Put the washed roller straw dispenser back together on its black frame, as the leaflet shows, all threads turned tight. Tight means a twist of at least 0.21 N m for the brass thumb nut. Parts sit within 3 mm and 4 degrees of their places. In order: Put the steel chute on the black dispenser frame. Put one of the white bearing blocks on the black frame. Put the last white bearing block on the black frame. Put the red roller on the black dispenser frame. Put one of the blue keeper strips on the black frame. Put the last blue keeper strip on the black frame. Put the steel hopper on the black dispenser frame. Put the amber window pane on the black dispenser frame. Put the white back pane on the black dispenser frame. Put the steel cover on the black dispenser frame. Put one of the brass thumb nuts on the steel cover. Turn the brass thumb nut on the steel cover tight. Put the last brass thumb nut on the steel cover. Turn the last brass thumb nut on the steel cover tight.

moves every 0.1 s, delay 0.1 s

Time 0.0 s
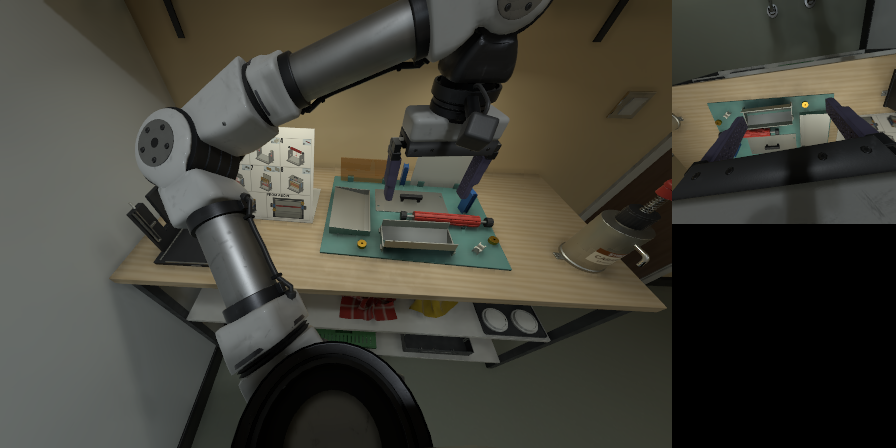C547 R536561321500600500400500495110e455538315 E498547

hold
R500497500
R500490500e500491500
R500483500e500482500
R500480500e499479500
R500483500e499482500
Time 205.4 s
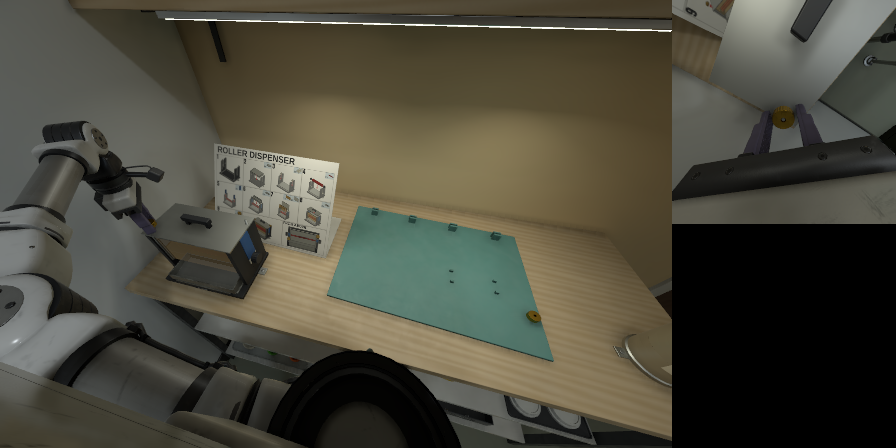C546 R378609350499600500577501436034e420560271 E514546

R500502501500459500500
R501502502500482500500
hold
hold
R500502502500508500500
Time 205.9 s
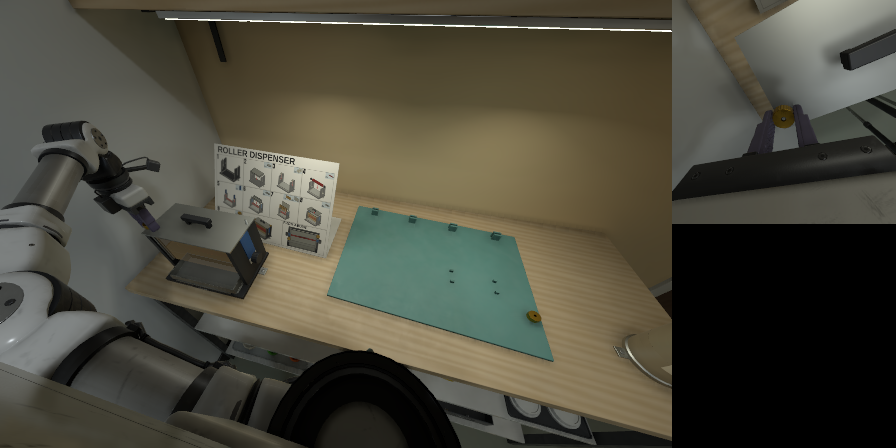C546 R379609350500600500591500459027e420560271 E514546

R500502502500520500500
R501502502501529500500
R501502502501533500500
R500501500499488500500
R500501500499475500500
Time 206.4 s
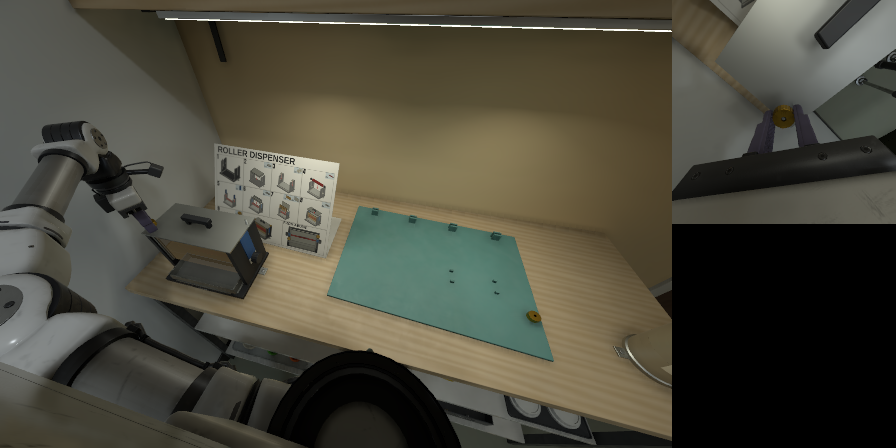C546 R378609350499600500580501440027e420560271 E514546

hold
hold
hold
R500501500500507500500
R500501500500513500500
R500501500500510500500
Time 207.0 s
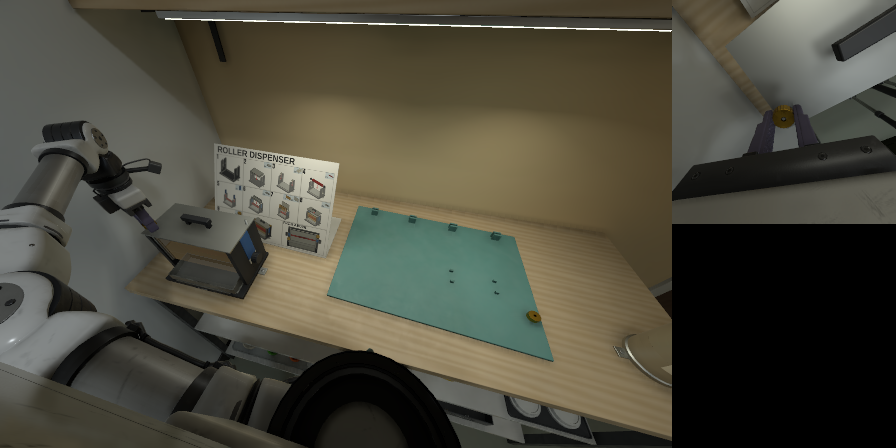C546 R378609350499600500581501441026e420560271 E514546

hold
hold
R500501500500502500512
hold
hold
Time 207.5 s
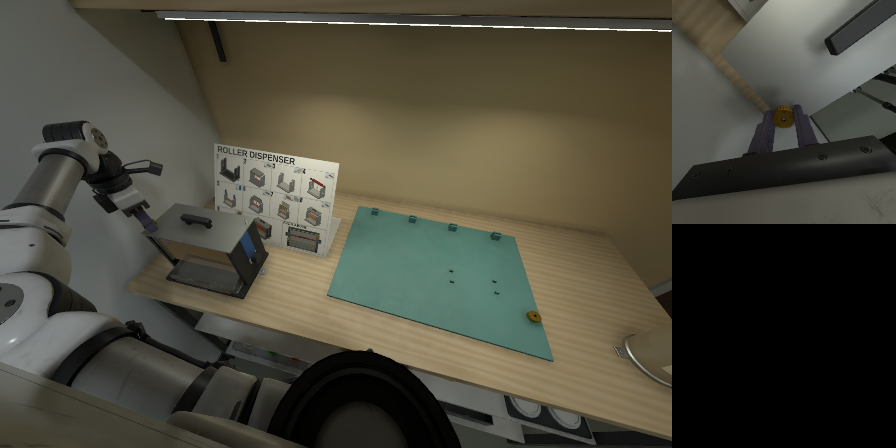C546 R378609350499600500579501439038e420560271 E514546

hold
R500499500
R499493500
R500485500
R505475499
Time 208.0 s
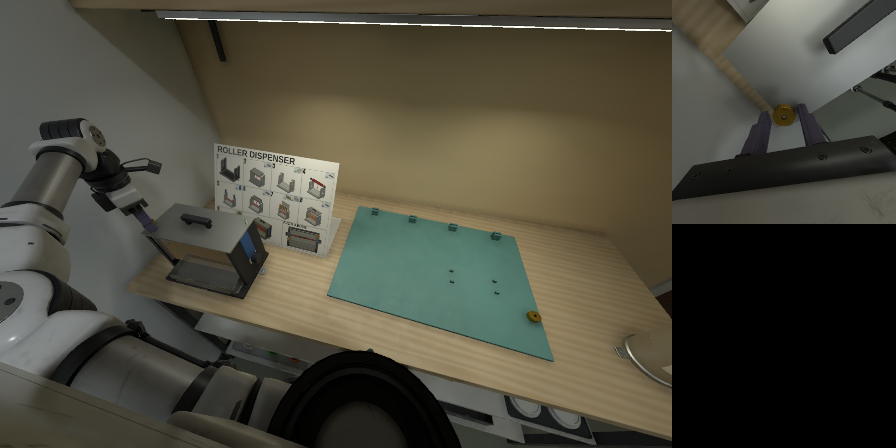C546 R379604350499600500578500438038e420559271 E514546

R512470498500500500500
R527476495500498500500
R543488492500496500500
R554495490500494500500
R561499489500493499500
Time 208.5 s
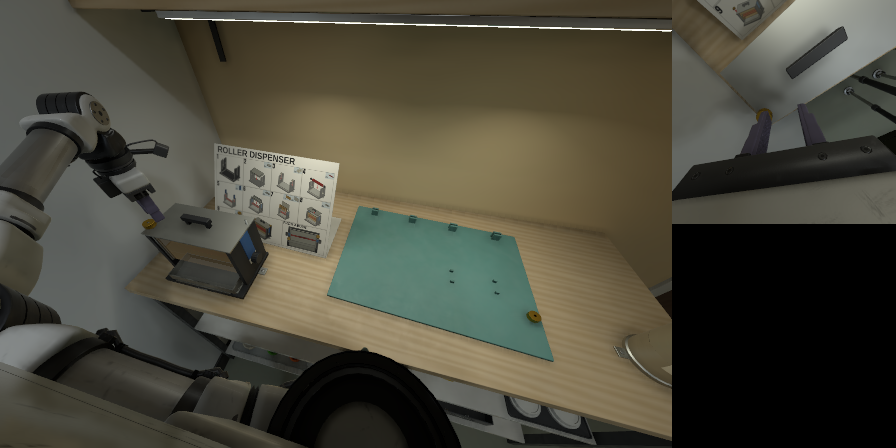C546 R396596347499600500582501442038e420552262 E514546

R564501489500492499500
R564502490500491499500
R564503489499490499500
R563505489499490499500
R564507489500490499500
